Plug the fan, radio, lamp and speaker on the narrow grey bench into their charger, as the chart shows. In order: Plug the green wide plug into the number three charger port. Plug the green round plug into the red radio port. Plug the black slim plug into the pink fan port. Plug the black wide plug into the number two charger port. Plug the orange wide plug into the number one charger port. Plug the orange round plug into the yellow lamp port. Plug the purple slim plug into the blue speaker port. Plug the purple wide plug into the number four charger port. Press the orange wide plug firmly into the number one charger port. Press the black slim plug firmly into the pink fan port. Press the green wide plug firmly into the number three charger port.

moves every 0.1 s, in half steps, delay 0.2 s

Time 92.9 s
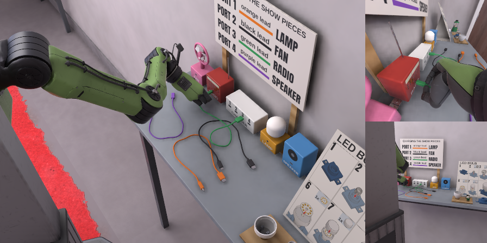C548 R500779526543586528555500416000t516536607i519555609m506543570r490540562e456720465

R518498515
R514500513498500501500m500500497r500501497
hold
Rm500500497r500501498
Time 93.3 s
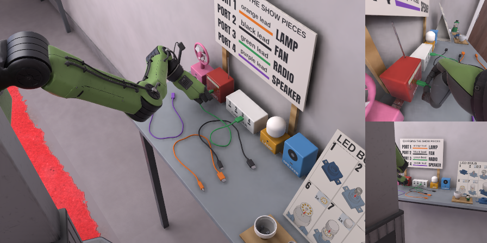C548 R501778527543586527555500416000t516537606i519555609m506543566r490541559e456719466

hold
hold
R506500506t504519488i504481486m500501500
R501500502t503509494i502493493m500500504r500499503
R497500499t501494498i499508498m500500506r500500506
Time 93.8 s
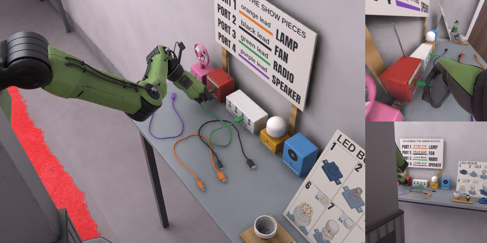C548 R501778527543586527555500416000t516536607i519555609m506543564r490542557e456719466

R494496497499500498500t501489501i498514499m500500506r500500507
R485476490498502497500t500487502i497515500m500500506r500499506
R474456487494498494500t500491502i499509501m500500505
R469458499488480500500t500497500i500502500m500500504r500499502
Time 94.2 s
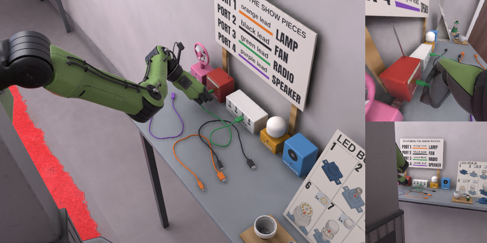C548 R499777526544586527554498416013t517528607i517567608m506543570r490542564e457719464

R470472515481462507500
R473482529476452511500
R474488536475446512500
R474490538474442510500
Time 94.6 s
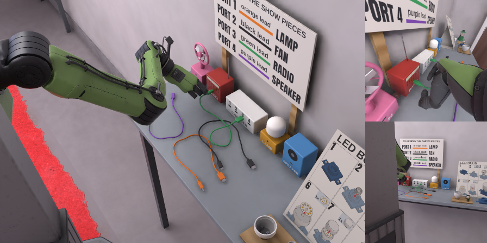C548 R493770529534590525573491432017t517524607i517570608m506543574r490541566e460718461

R472490539474442508500
R472490539476442507500
R472490539477442504500
R470492540478440501500
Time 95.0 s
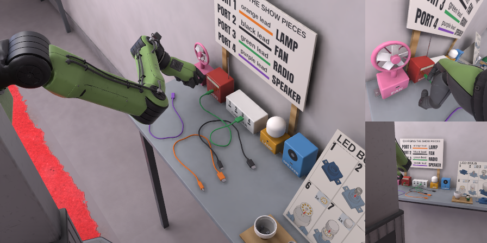C548 R486768537519596519595487471017t517524607i517569608m506543574r490541566e461717461

R468492541479440500500
R468492541480440498500
R468490541481440495500
R466492541480440493500
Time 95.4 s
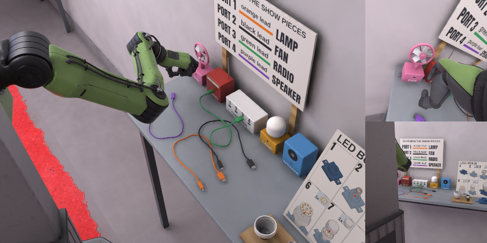C548 R480766545512599509598486517017t517524607i517569608m506543574r490541566e460717462

R466492541481440490500
R465492543484442488500
R465490543485442486500
R464492542487442485500
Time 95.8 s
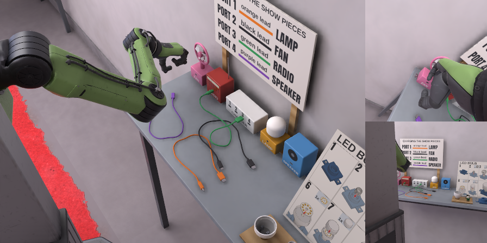C548 R473764554517599501579486559017t517524607i517569608m506543574r490541566e458718464

R465492539488446484500
R471494530491456484500
R479496524495468487500
R488498511499482494500
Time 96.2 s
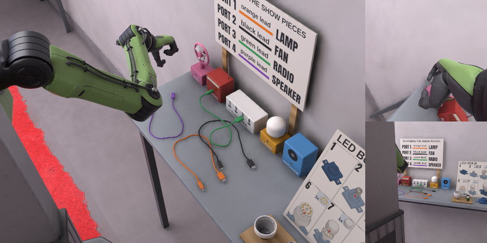C548 R467762562528596501549485586017t517524607i517569608m506543574r490541566e455720467

hold
R500500500500500500500
hold
hold
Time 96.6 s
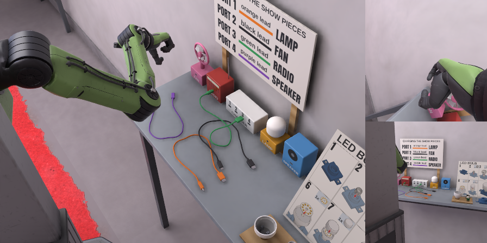C548 R465762564531595502542484590017t517524607i517569608m506543574r490541566e455720467

hold
R499490498e500492500
R499476498e500476500
R500466500e500466500
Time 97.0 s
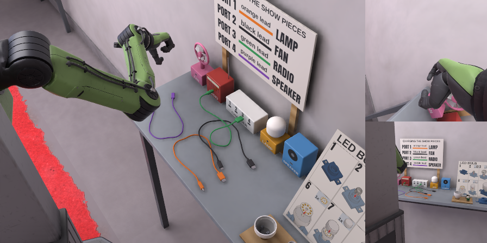C548 R465761564531595502542485589017t517524607i517569608m506543574r490541566e454720467

R500472500e500470500
R500486500
hold
hold
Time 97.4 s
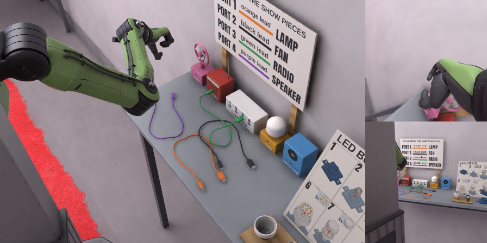C548 R465755564530595502542484589017t517524607i517569608m506543574r490541566e454714467

B499500497
B497500488
B494500475
R502500496 B491500462
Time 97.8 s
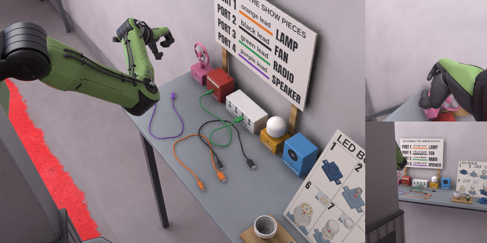C548 R467756562531595502543485589017t517524607i517569608m506543574r490541566e455715466

R504500495 B488501451
B486501441
R500498497 B484501434
R500498497500500500500 B483501429
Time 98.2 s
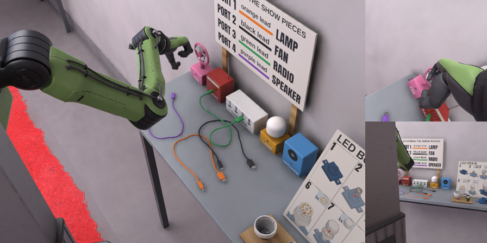C548 R489756541531595497555485582017t517524607i517569608m506543574r490541566e462714447

B482501426
B481501424
B482501426
B483501429
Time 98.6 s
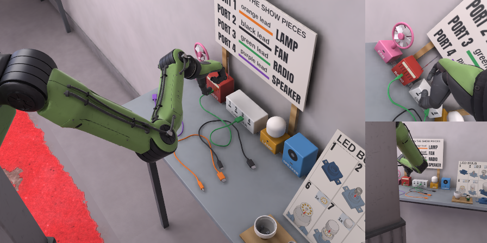C548 R514756503529595490572484568017t517524607i517569608m506543574r490541566e468714418

B485501436
B486501444
B489501455
R499500502 B492500467
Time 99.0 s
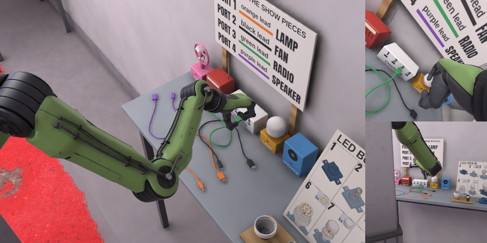C548 R529756466527595485584484552017t517524607i517569608m506543574r490541566e467714391

R498500504 B496500480
hold
R499498506
hold
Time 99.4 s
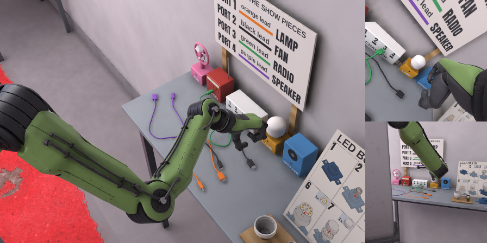C548 R532756452526595484587484547017t517524607i517569608m506543574r490541566e466715382

hold
hold
R500532500499506508500
R501564503500514515500
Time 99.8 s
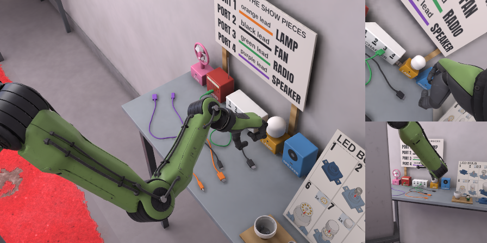C548 R532756453526595483587485547017t517524607i517569608m506543574r490541566e466715382

R502572505499516517500
R501558503498512514500
R500534500499506508500
hold
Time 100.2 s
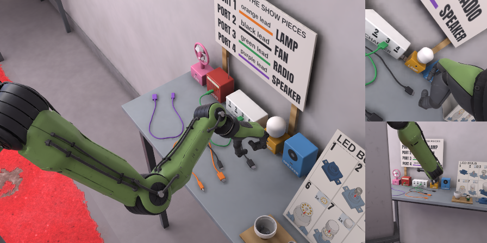C548 R532769454513597480592496538017t517524607i517569608m506543574r490541566e463718391

hold
hold
R500500500
hold
R500504500
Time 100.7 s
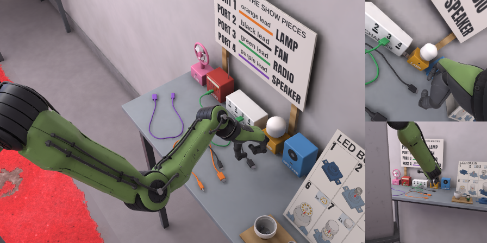C548 R532771453512597480593496537017t517524607i517569608m506543574r490541566e463718391

R499520502501500503500
R499540506505500504500
R499550508505500504500
R499550506504500506500
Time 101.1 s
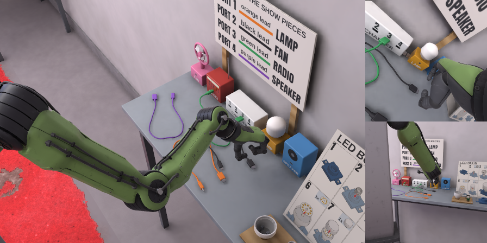C548 R532774454510598481593497537017t517524607i517569608m506543574r490541566e462718393

R498540504
R499528502501498503500
R500518500502498501500
R500512500
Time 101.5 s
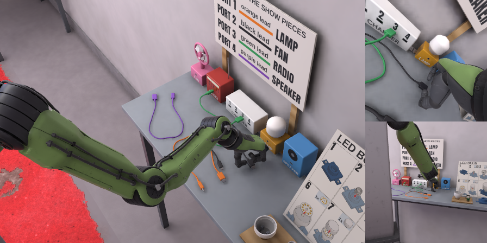C548 R532783455507598483593500538017t517524607i517569608m506543574r490541566e461719397

hold
hold
Rt500504500i500496501
Rt500505500
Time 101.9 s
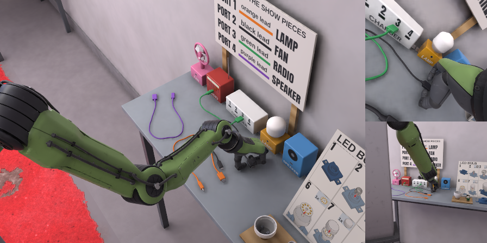C548 R532785455507599484592500538017t517524607i517569607m506543574r490541566e460720397

Ri500496501
Ri500495500
Ri500495500
Rt500501500i500495500
